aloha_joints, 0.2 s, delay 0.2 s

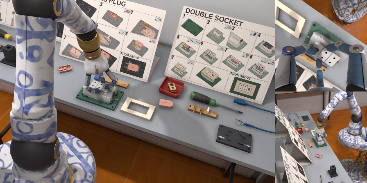R joints -43 22 -9 115 -15 47 -72, 417 185 48, 11 -22 -97, -44 86 -24, 35, tips 0 -21 129, 26 9 131, -26 8 131. Torso joints 463. Base. Camera -63 -413 798, 53 47 -70, 72 -69 9
[-0.757, 0.385, -0.154, 2.004, -0.253, 0.813, -1.251, 0.24, 0.000, -0.021, 0.129, 0.026, 0.009, 0.131, -0.026, 0.008, 0.131, 0.463, 0.000, 0.000, 0.000]

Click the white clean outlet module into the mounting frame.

[-0.757, 0.382, -0.154, 2.001, -0.255, 0.819, -1.251, 0.14, 0.000, -0.022, 0.129, 0.015, 0.007, 0.126, -0.014, 0.006, 0.126, 0.463, 0.000, 0.000, 0.000]
